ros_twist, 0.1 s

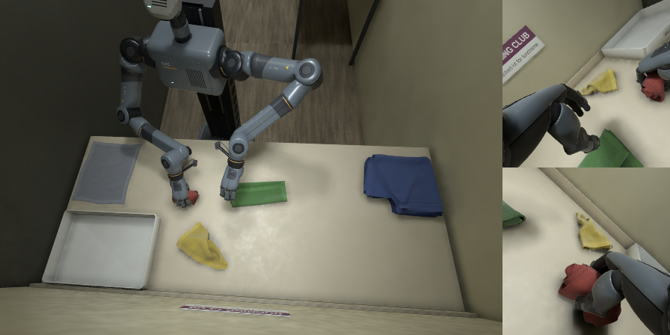R 559 73 19, 0 1 -100, 95 32 0, 27, tips 17 26 124, 26 69 125, 6 69 125, -14 64 121. L 513 277 152, 8 -1 -100, -100 6 -8, 49, tips 17 -14 123, 27 -80 124, 6 -80 125, -16 -80 121. Base. Camera 816 482 1196, -37 -12 -92, -23 97 -4

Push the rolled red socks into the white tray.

right_twist: {linear: {x: 0.001, y: 0.001, z: 0.030}, angular: {x: 0.00, y: 0.00, z: 0.00}}
right_gripper: {position: 0.026}
right_thumb: {thumb_x: 0.000, thumb_y: 0.000, thumb_z: 0.000}
right_index: {index_x: 0.000, index_y: 0.000, index_z: 0.000}
right_middle: {middle_x: 0.000, middle_y: 0.000, middle_z: 0.000}
right_ring: {ring_x: 0.000, ring_y: 0.000, ring_z: 0.000}
left_twist: {linear: {x: 0.000, y: 0.000, z: 0.000}, angular: {x: 0.00, y: 0.00, z: 0.00}}
left_gripper: {position: 0.050}
left_thumb: {thumb_x: 0.000, thumb_y: 0.000, thumb_z: 0.000}
left_index: {index_x: 0.000, index_y: 0.000, index_z: 0.000}
left_middle: {middle_x: 0.000, middle_y: 0.000, middle_z: 0.000}
left_ring: {ring_x: 0.000, ring_y: 0.000, ring_z: 0.000}
cmd_vel: {linear: {x: 0.000, y: 0.000}, angular: {z: 0.00}}
